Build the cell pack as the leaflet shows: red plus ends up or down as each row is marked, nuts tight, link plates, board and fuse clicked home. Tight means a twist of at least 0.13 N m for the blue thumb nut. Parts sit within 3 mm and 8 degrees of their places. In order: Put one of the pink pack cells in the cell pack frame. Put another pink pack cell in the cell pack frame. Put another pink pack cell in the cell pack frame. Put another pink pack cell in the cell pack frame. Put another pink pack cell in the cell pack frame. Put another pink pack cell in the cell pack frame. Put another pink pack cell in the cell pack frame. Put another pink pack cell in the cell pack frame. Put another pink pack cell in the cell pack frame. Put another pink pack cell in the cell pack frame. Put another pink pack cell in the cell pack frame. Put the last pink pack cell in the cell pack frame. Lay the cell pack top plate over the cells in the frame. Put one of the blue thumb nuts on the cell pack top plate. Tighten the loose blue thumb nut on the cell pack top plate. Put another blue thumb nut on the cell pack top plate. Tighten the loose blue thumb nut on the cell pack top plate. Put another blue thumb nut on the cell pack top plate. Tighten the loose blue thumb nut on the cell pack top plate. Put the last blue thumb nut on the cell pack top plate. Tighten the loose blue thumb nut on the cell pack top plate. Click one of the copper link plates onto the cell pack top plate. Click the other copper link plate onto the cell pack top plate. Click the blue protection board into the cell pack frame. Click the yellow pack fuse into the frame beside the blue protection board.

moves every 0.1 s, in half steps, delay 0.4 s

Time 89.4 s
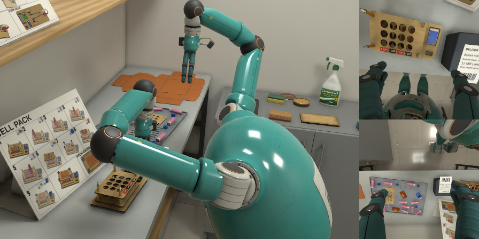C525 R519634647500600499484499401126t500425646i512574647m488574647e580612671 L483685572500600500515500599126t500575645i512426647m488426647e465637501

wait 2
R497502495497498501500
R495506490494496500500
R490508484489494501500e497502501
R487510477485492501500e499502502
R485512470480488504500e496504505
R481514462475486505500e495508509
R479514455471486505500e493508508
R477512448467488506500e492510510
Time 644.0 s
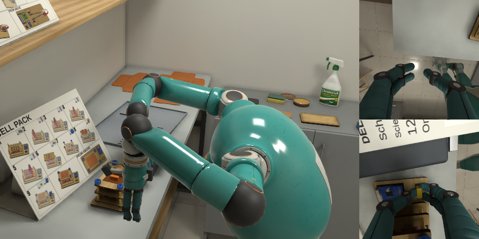C525 R480710583506600496595493469004t500489644i512509646m488510646e485653659 L484675483500600500514500599017t500518645i512483646m488483647e543636442

R500500500i500482491
R500496500t500519491i500482492
Rt500519490i500483492m500484493
Rt500519490
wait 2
Rt500510496i500491497m500492497
Rt500501500i500499500m500499500
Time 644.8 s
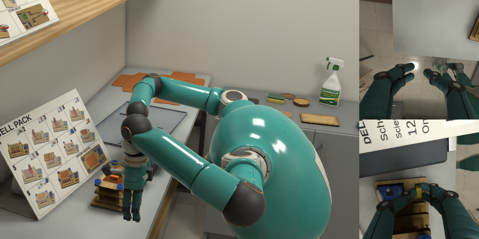C525 R480709583507600496595493469004t500489645i512509646m488510646e485653659 L484675483500600500514500599017t500518645i512483646m488483647e543636442

Rt500498500i500501500m500501500
Rt500497500i500503500m500503500
Rt500497499i500504499m500504499
Rt500492500i500510500m500508500
Rt500484500i500517500m500516500
Rt500483500i500518500m500518500
Rt500487500
hold
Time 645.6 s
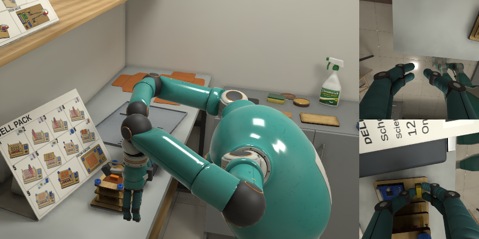C525 R480709583507600496595493469011t500485645i512512647m488513646e485653659 L484675483500600500514500599017t500518645i512483646m488483647e543636442

Rt500493501i500503500m500503500
Rt500492501
Rt500491501
hold
Rt500490502
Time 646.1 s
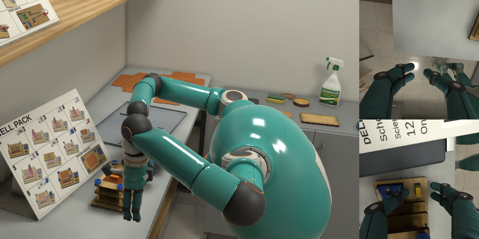C525 R480709583507600496595493469044t500471644i512531647m488532646e485653659 L484675483500600500514500599017t500518645i512483646m488483647e543636442

Rt500490502
R495496503t500489502
R495490503t500488502
R495474503t500489501
R497454501t500490501
R502432501t500503499e506458496
R502414501t500507499e508448494
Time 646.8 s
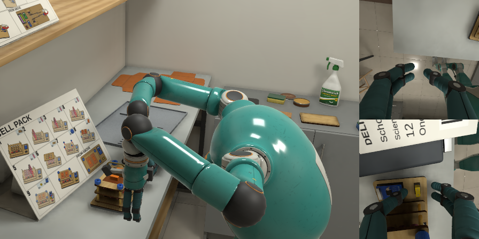C525 R480708583507600496595493469048t500468645i512532647m488533646e485652659 L484675483500600500514500599017t500518645i512483646m488483647e543636442

R504408501t500507499e508450494
R509410505e512452495 Le498502499
R524426516t500502500e515456505
R541446530
R546464534
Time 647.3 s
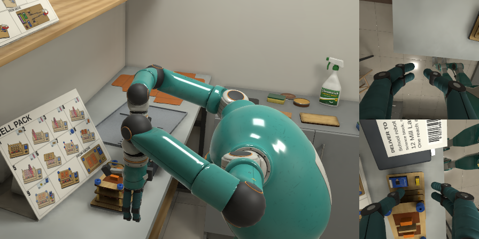C525 R480691583506600496595493469053t500463646i512532647m488533646e486644658 L484675483500600500514500599017t500518645i512483646m488483647e543636442

R539484528
R526494517
hold
R502500501
hold
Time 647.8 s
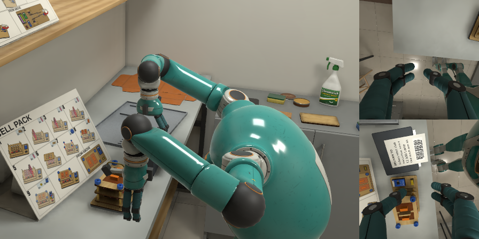C525 R488675589506600496595493469050t500466646i512532647m488533646e491634663 L484675483500600500514500599017t500518645i512483646m488483647e543637441

hold
hold
hold
hold
hold
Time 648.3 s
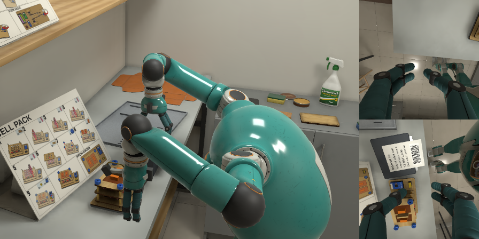C525 R491675590507600496595493469050t500466646i512532647m488533646e492634665 L484675483500600500514500599017t500518645i512483646m488483647e543637441

hold
hold
hold
hold
hold
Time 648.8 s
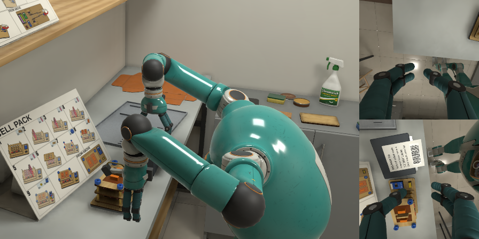C525 R490675590507600496595492469050t500466646i512532647m488533646e492634665 L484675483500600500514500599017t500518645i512483646m488483647e543637441

done
